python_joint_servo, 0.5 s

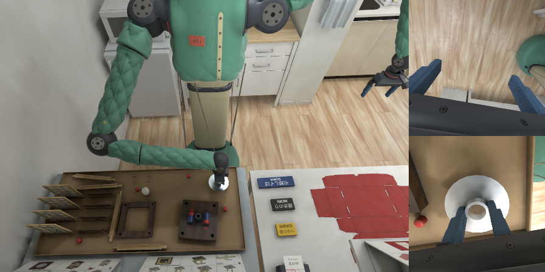R joints 54 25 -100 108 50 -79 -3, 511 54 63, 0 0 -100, -100 -6 0, 35. L joints 25 127 -90 114 115 -28 -28, 149 848 316, 0 0 -100, 0 -100 0, 110. Torso joints 943. Base. Camera 982 25 1146, -57 -4 -82, -2 100 -3
right.servo_j([0.949, 0.433, -1.738, 1.888, 0.879, -1.375, -0.056])
right.gripper.move(0.035)
left.servo_j([0.444, 2.222, -1.578, 1.997, 2.010, -0.486, -0.495])
left.gripper.move(0.110)
torso.move(0.943)
base.move(0.000, 0.000, 0.000)

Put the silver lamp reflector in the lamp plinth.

right.servo_j([1.062, 0.514, -1.680, 1.813, 1.035, -1.346, -0.274])
right.gripper.move(0.000)
left.servo_j([0.446, 2.221, -1.580, 1.995, 2.011, -0.486, -0.497])
